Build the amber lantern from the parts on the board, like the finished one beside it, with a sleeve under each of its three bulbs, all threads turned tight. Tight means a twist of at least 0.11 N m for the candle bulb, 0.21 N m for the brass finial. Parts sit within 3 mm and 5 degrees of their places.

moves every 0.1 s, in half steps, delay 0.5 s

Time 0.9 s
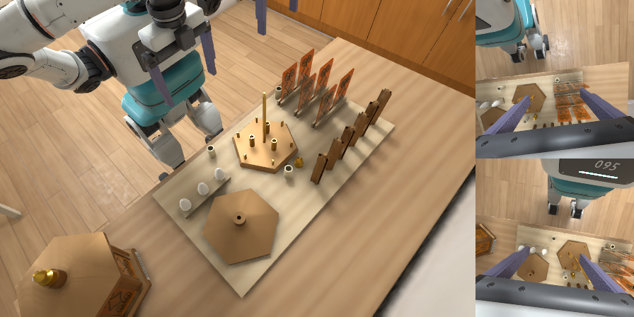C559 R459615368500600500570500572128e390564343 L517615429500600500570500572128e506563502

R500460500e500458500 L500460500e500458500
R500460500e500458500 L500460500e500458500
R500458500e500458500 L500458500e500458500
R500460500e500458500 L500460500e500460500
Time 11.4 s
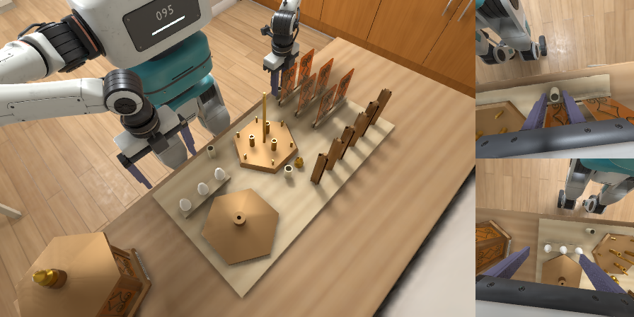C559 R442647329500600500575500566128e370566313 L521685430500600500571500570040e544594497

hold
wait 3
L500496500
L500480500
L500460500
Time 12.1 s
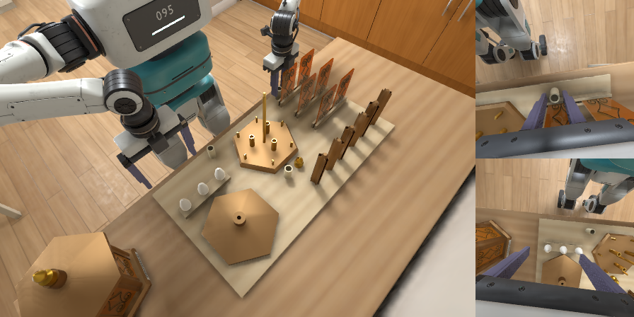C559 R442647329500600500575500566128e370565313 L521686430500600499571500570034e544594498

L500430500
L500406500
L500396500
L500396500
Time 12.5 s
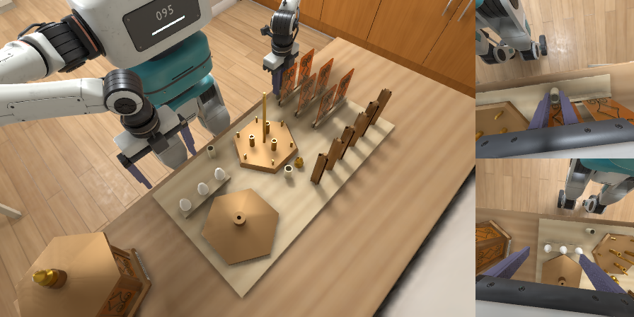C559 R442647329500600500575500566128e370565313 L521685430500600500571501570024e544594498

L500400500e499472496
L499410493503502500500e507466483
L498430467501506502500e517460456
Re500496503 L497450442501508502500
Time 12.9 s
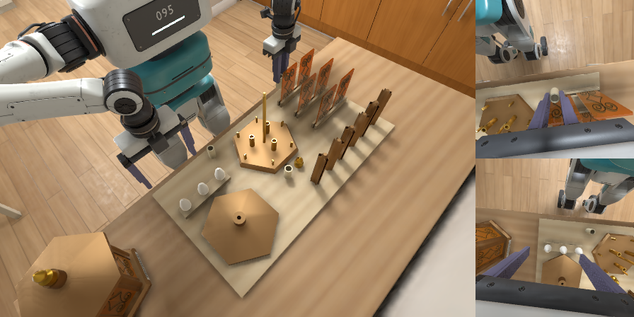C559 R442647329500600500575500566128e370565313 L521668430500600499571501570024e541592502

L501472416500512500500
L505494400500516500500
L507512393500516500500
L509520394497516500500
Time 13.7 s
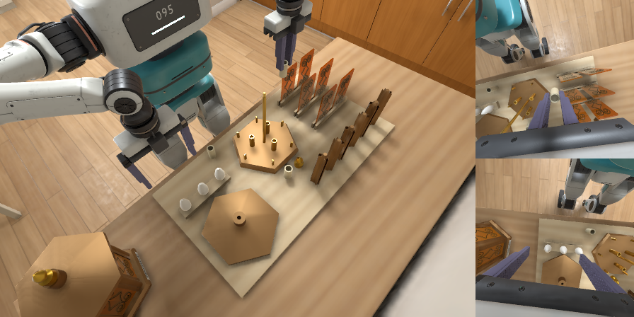C559 R442647329500600500575500566128e370565313 L522642410499600501579500561024e547576483

L467546420499512498500
L462546432499512498500
L465544451497508500500
L474540470497506500500
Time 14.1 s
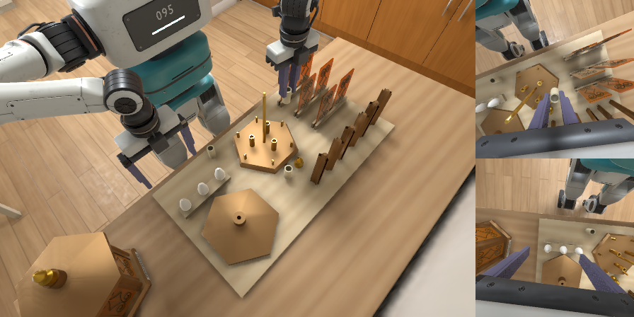C559 R442647329500600500575500566128e370565313 L522648387500600501586500551024e549575459

L487532485
L496522495
L500510500
hold
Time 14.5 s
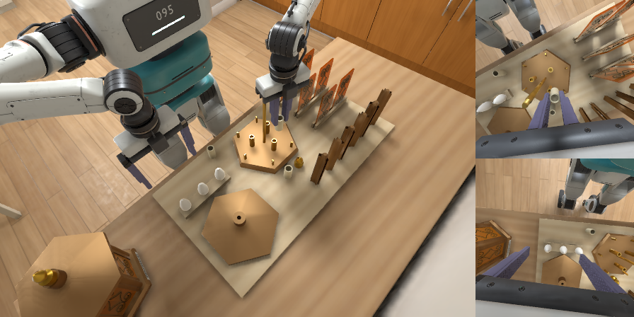C559 R442647329500600500575500566128e370565313 L514658370500600501590500543024e546577439

hold
hold
hold
hold
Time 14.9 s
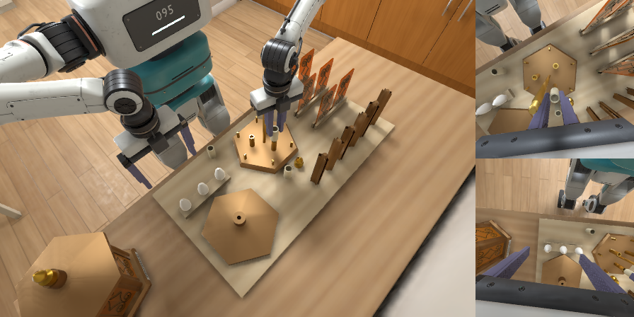C559 R442647329500600500575500566128e370565313 L512664367500600500591500541024e544581433

hold
L500504500
L501508502
L501510502
L501510502
L501510502
L500512500
L500512500
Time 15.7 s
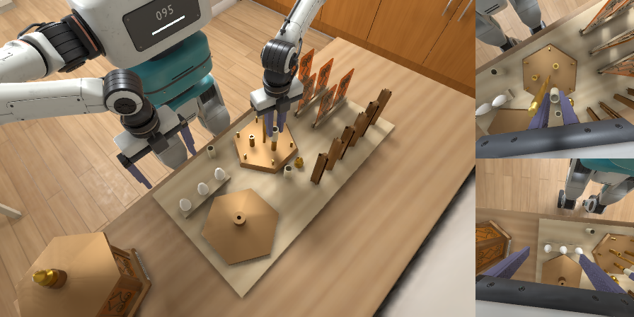C559 R442647329500600500575500566128e370565313 L512665367500600500591500541024e544581433

L500510500e499496498
L498510501
L498510501
L500512500
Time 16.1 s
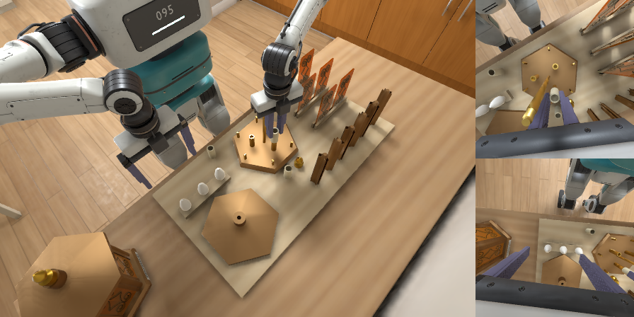C559 R442647329500600500575500566128e370565313 L512667367500600500591500541024e544582433

L500512500501500502500
L500512500
L500510500
L500510500
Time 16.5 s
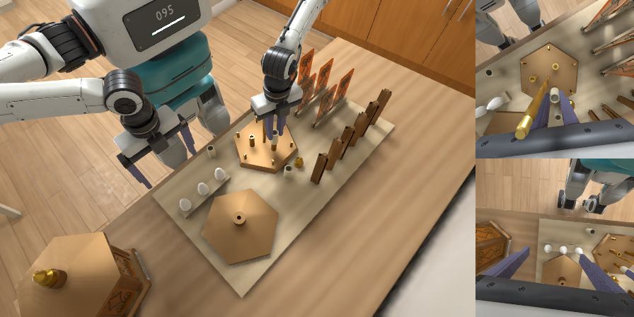C559 R442647329500600500575500566128e370565313 L512670367500600499591500541024e544583433

L500512500
L500512500
L498510501
L498510501
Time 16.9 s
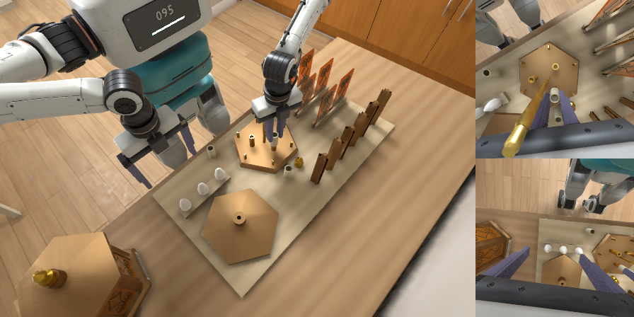C559 R442647329500600500575500566128e370565313 L512672367500600500591500541024e544584432

L500512500
L500512500
L500510500
L500510500
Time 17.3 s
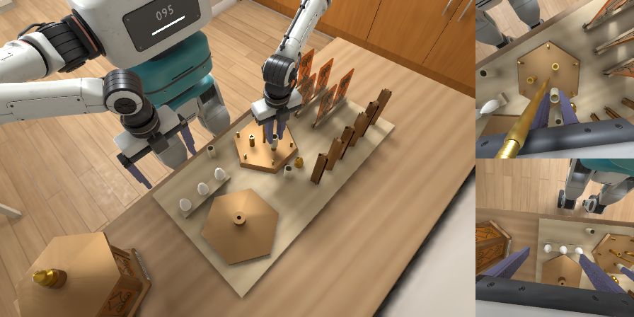C559 R442647329500600500575500566128e370565313 L512675367500600500591500541024e544586432

L500512500
L500512500
L500510500
L500508500
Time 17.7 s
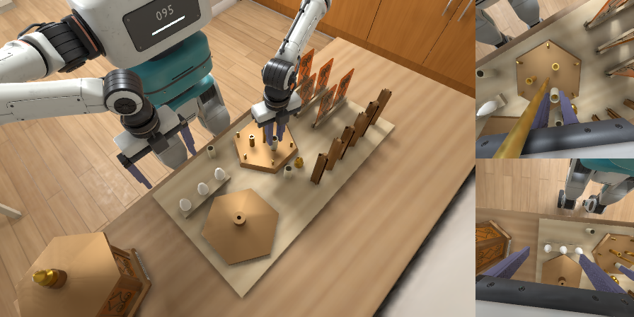C559 R442647329500600500575500566128e370565313 L512677367500600500591500541024e544587432

hold
hold
L500502500500500500516
hold
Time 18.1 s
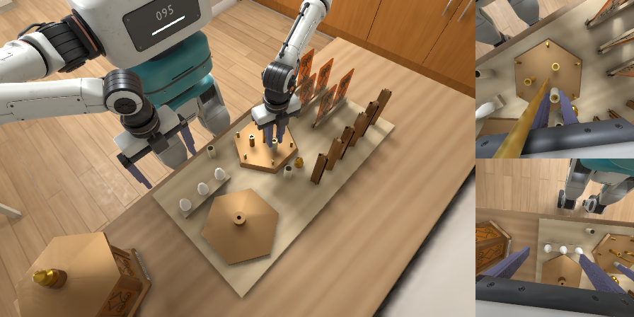C559 R442647329500600500575500566128e370565313 L512680367500600500591500541024e544588431

hold
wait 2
L500500500
L500490500
L502472499500502500500
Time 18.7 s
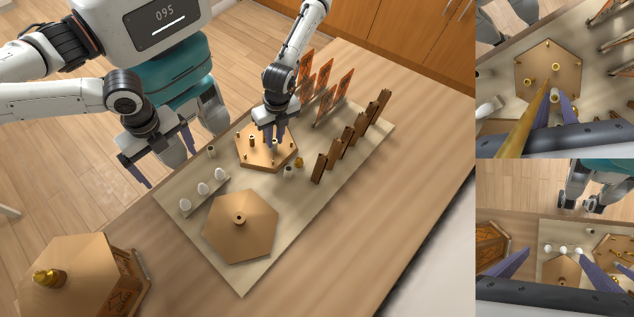C559 R442647329500600500575500566128e370565313 L512680367500600500591500541024e544589431

L511452491500514500500
L524438476500536500500
L536444456500560500500e490476485
L538474437500582500500e481498463
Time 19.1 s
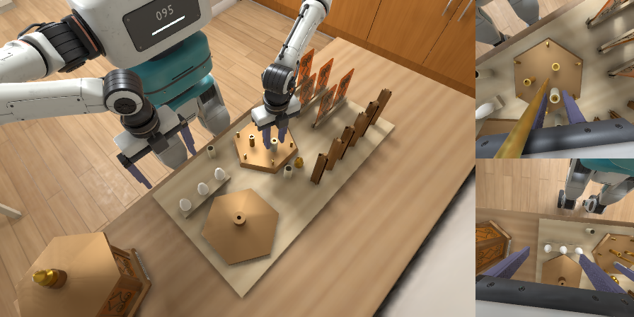C559 R442647329500600500575500566128e370565313 L512680367500600500591500541040e544589431

L532506424500592500500e474520449
L516538425500588500500e466534440
L504552438499568498500
L501548465499538498500
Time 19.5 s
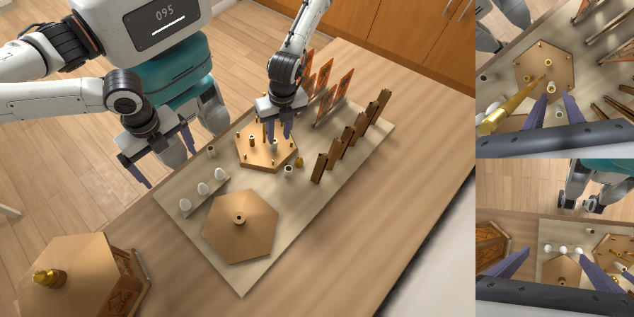C559 R442647329500600500575500566128e370565313 L516669364500600500597500523040e544585432

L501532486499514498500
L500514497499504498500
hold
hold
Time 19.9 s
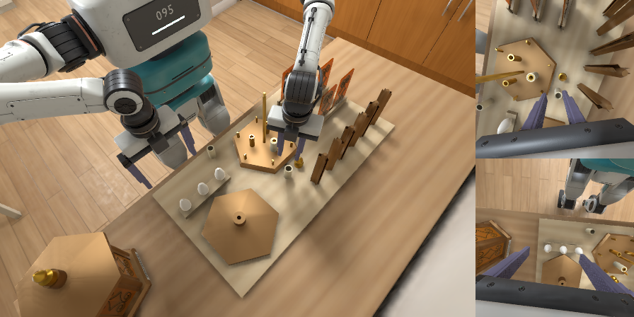C559 R442647329500600500575500566128e370565313 L521672348499600501591501460040e538588421

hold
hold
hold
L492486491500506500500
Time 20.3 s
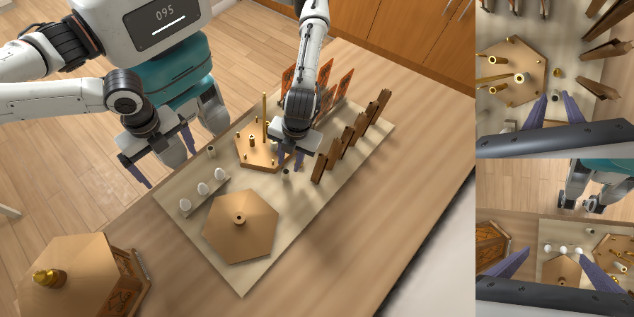C559 R442647329500600500575500566128e370565313 L521678345499600501586501449040e535593416

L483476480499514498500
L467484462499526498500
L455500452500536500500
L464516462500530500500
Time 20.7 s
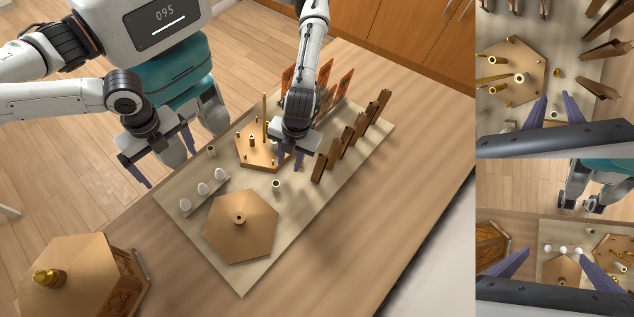C559 R442647329500600500575500566128e370565313 L521678345500600500586500449040e535593417

L483522480500516500500
L495516494
hold
hold
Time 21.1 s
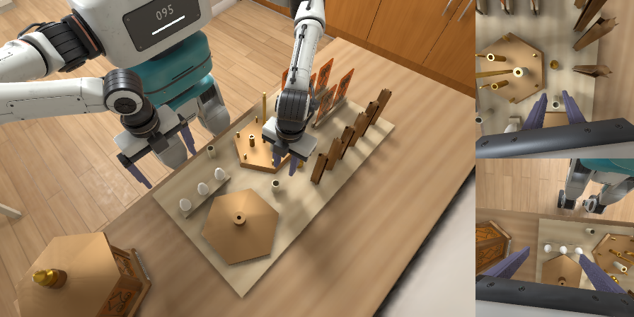C559 R442647329500600500575500566128e370565313 L516675339500600500577500437040e532592413

hold
hold
L492514491
L486530483
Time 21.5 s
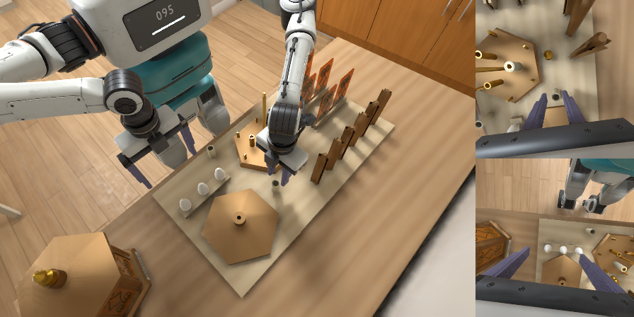C559 R442647329500600500575500566128e370565313 L512678335500600500570500429040e526595407

L489536488e481518485
L499532496e491512492
L500520500
hold
hold
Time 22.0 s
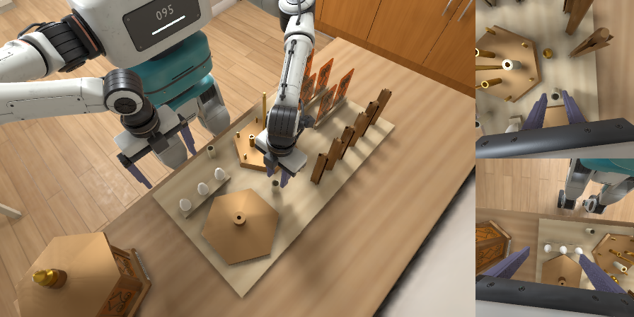C559 R442647329500600500575500566128e370565313 L511680333500600500570500429040e526596406

hold
L500500500500500500474
hold
hold
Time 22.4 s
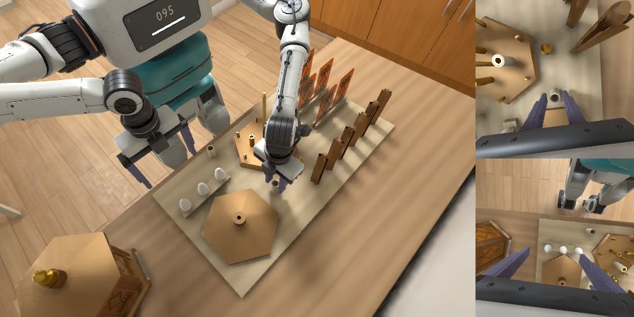C559 R442647329500600500575500566128e370565313 L511686332500600500570500429040e523599404

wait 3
L500496500
L497482505500504500500
L495466515500510500500
L483448536500522500500
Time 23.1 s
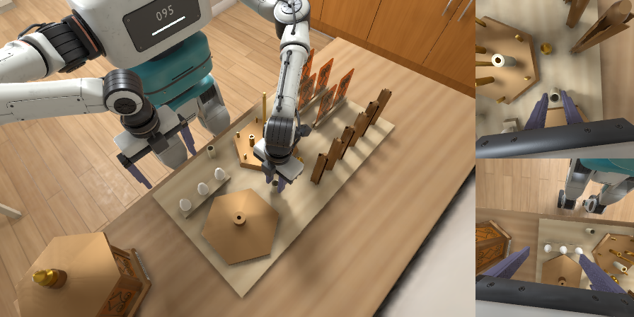C559 R442647329500600500575500566128e370565313 L511686332500600500570500429024e523599404

L471436555500536500500
L461436568501546502500e541452544
L455442573501550502500e534452542
L453450580503552500500
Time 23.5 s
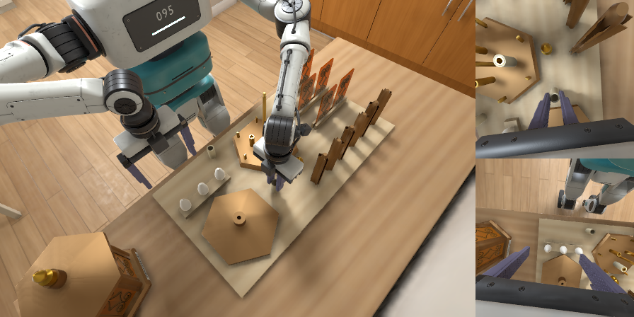C559 R442647329500600500575500566128e370565313 L510684333500600500569500428024e524598405

L457458585503552500500
L469468583503550500500
L479480579501548502500
L490498567501538502500
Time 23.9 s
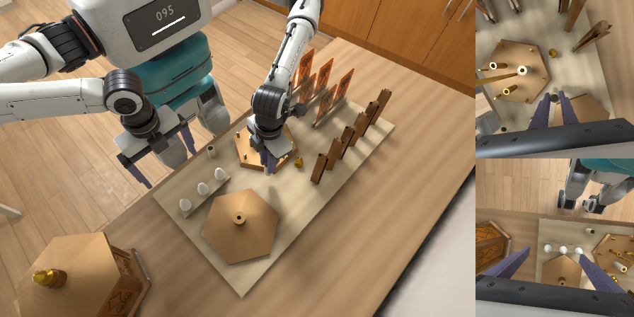C559 R442647329500600500575500566128e370565313 L504671344500600499549499413024e532589413

L497514548503526500500e517498528
L500520524503514500500
L501518507
hold
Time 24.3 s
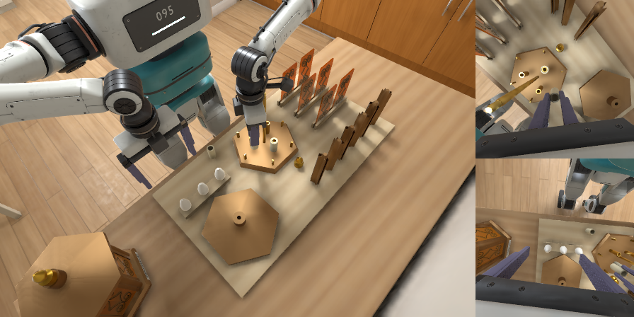C559 R442647329500600500575500566128e370565313 L495662361500600499512499401024e538582422

L500504500
hold
hold
hold
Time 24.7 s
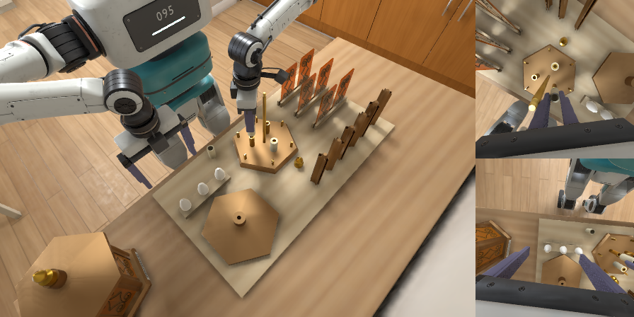C559 R442647329500600500575500566128e370565313 L494663372500600499491499400024e542582429

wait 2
L500502500
L501506502
L501510502
L500512500
L500512500
L500510500
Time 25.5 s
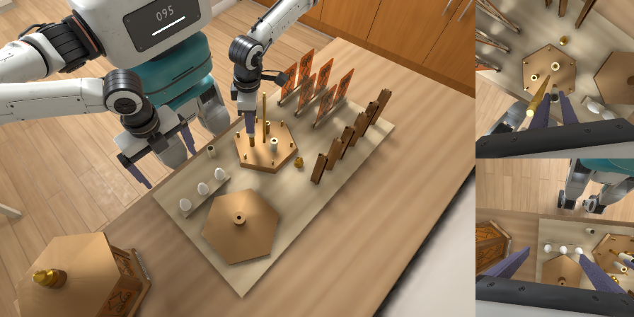C559 R442647329500600500575500566128e370565313 L494665372500600500491500400024e542583428

L500510500
L500512500
L500500500
hold
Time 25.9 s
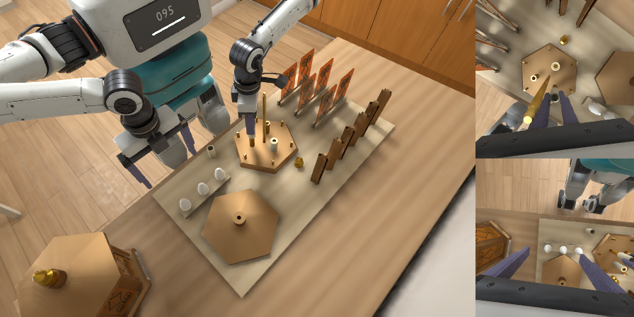C559 R442647329500600500575500566128e370565313 L494667373500600500491500400024e542584428

hold
hold
hold
hold
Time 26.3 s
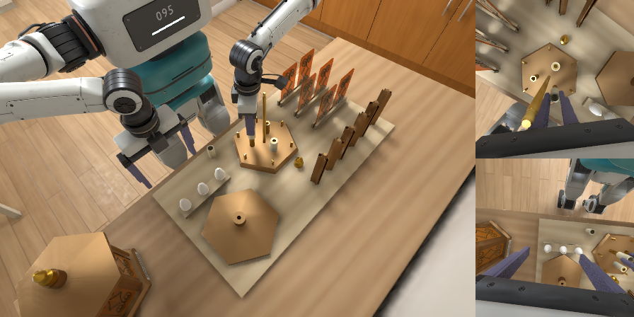C559 R442647329500600500575500566128e370565313 L494668373500600500491500400024e542585428

hold
L502500499
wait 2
L501500502
L500500503
L497502503
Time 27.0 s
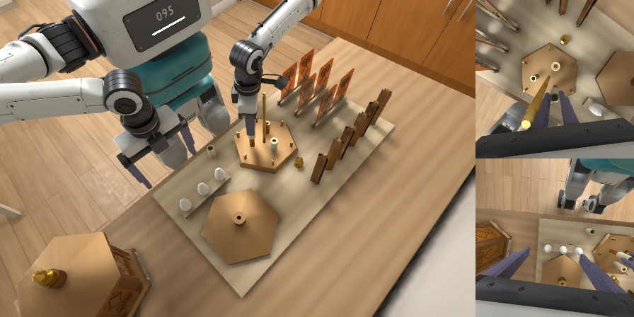C559 R442647329500600500575500566128e370565313 L494668373500600500491500400024e542585428

L497502500
L496502498
L499502496
hold
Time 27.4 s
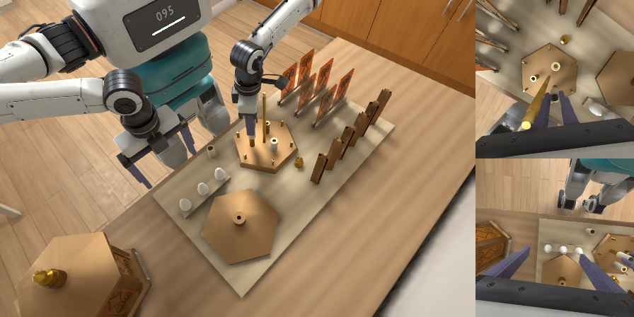C559 R442647329500600500575500566128e370565313 L494668373500600500491500400024e542585428

L503502497
L503502500
L501506502
L498510501
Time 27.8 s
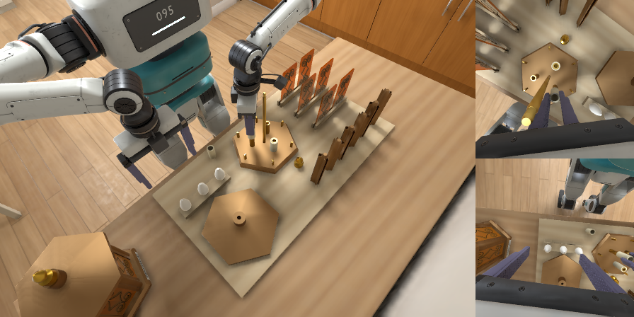C559 R442647329500600500575500566128e370565313 L494668373500600500491500400024e542585428

L498510501
L500510500
L500512500
L500512500
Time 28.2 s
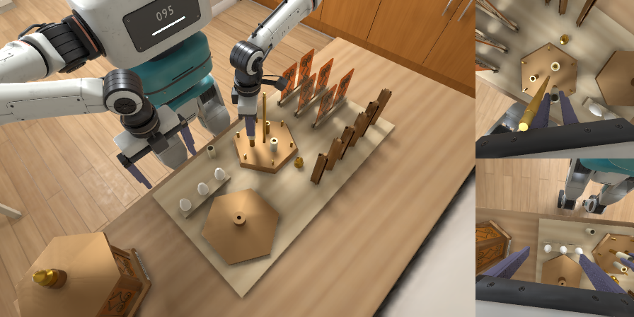C559 R442647329500600500575500566128e370565313 L494668372500600500491500400024e542585428

L500510500
L500510500
L500512500
L500512500
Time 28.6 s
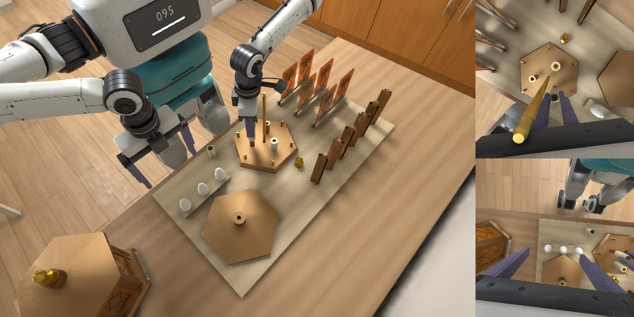C559 R442647329500600500575500566128e370565313 L494671373500600500491500400024e542587428

L500510500
L500510500
L500512500
L500512500
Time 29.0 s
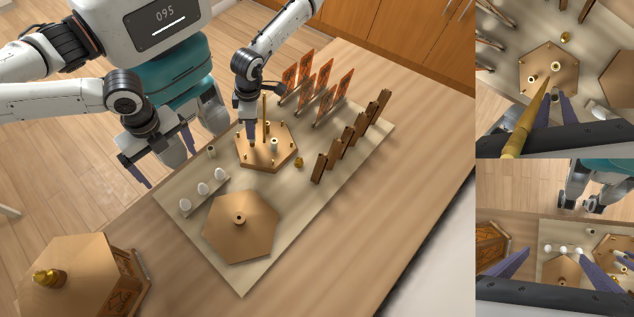C559 R442647329500600500575500566128e370565313 L494673372500600500491500400024e542588428

L500510500
L500510500
L500512500
L500512500
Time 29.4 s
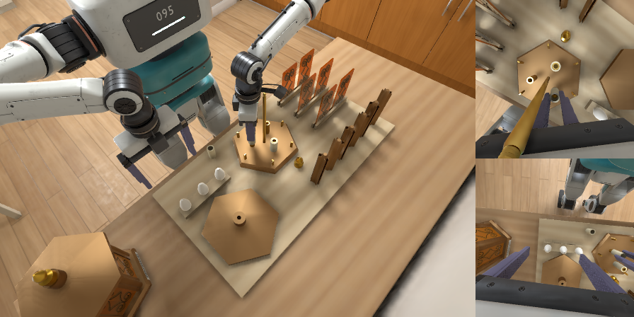C559 R442647329500600500575500566128e370565313 L494676373500600500491500400024e542589427

L500510500
L500510500
hold
hold
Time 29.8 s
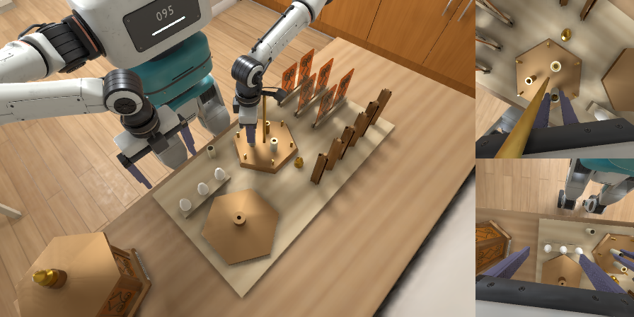C559 R442647329500600500575500566128e370565313 L494678372500600500491500400024e542591427

L500502500500500500516
hold
hold
hold
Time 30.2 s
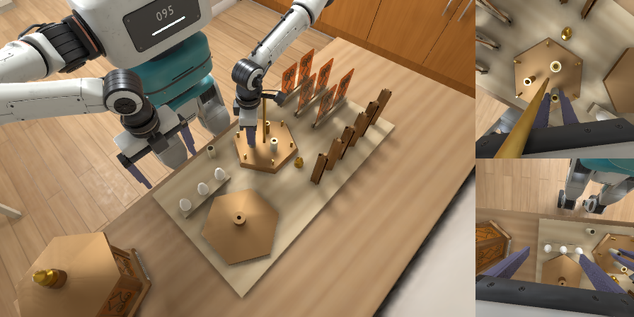C559 R442647329500600500575500566128e370565313 L494680372500600500491500400024e542592427

R499496498 L500496500
R496484495 L500480500
R488470489 L497462500500502500500
R468458472 L486450499500512500500e493468492
R450452458 L466446495500526500500e487468482
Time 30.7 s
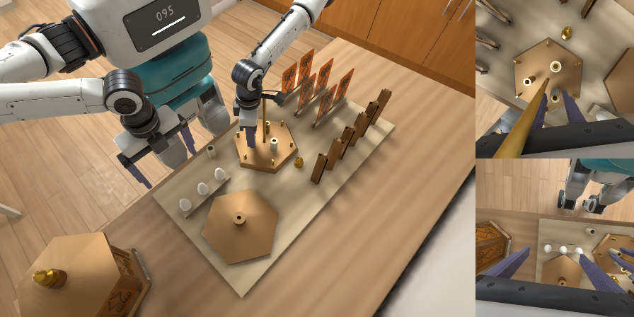C559 R442647329500600500575500566128e370565313 L494680372500600500491500400040e542592427

R438456448 L437462489500550500500e472480458
R436466445 L412482484500570500500e459494440
R438482448 L400500483500578500500e447502430
R448498455 L402516485500576500500e438512429
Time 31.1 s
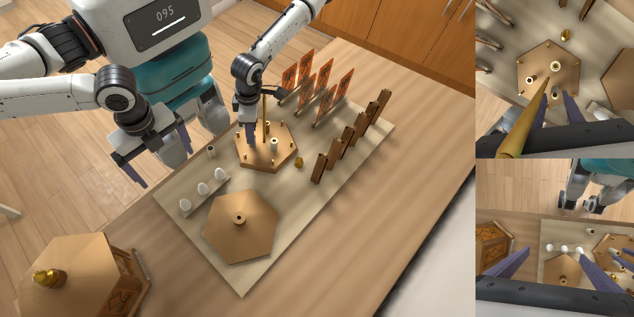C559 R440642327500600500575500566128e368565314 L493675372500600500489500401040e542590427

R467510471 L413532486500568500500e440520438
R485516486 L429542488500556500500
R496510495 L457538493498534501500
L483530496498514501500
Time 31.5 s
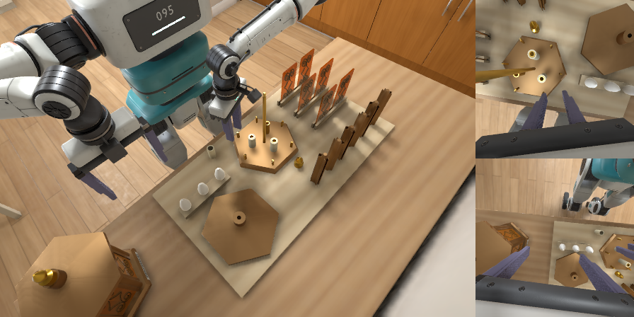C559 R427633315501600500575499566128e353569317 L478668370500600500449500414040e536585419

hold
L500504500
hold
hold
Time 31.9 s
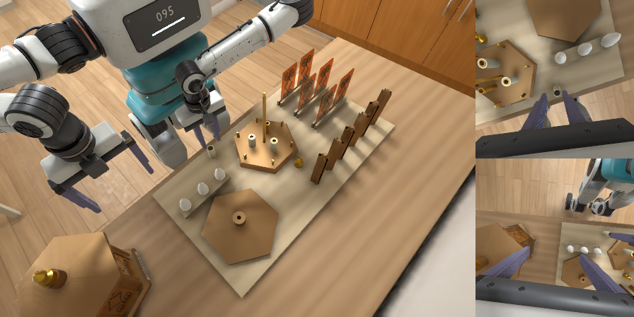C559 R421635310500600500575500566128e346574319 L460675366501600500415501448040e523589404

hold
L500516503
L501532504501502502500
L501536504
L501530502
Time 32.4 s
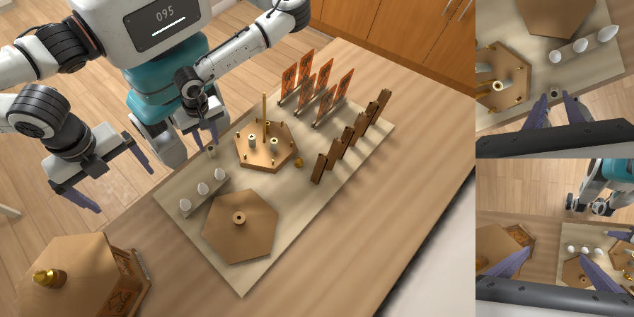C559 R421635310500600500575500566128e346574319 L459678366500600500413500450040e522592403

L500518500
hold
hold
L498498501500500500474
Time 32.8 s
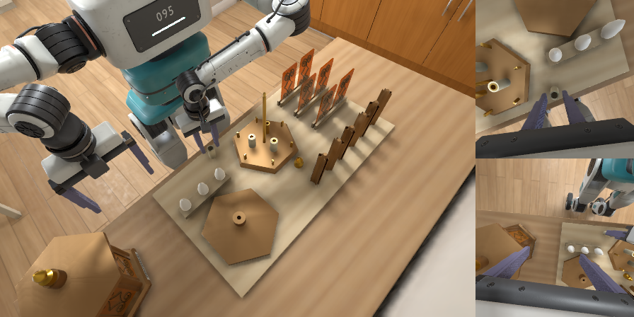C559 R421635310500600500575500566128e346574319 L459683367500600500413500451040e522594403

hold
L500500500
hold
hold
hold
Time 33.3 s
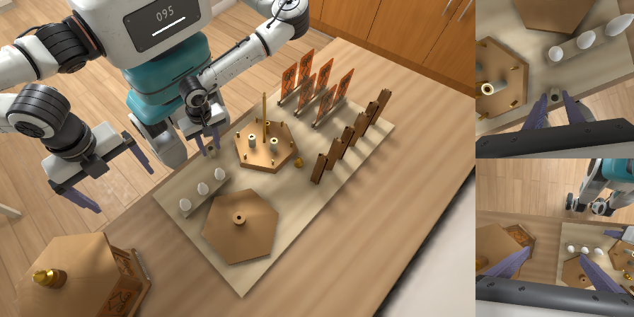C559 R421635310500600500575500566128e346574319 L459686367500600500413500451040e522597403

L500498500
L505484503
L515468505
L537454515500504500500
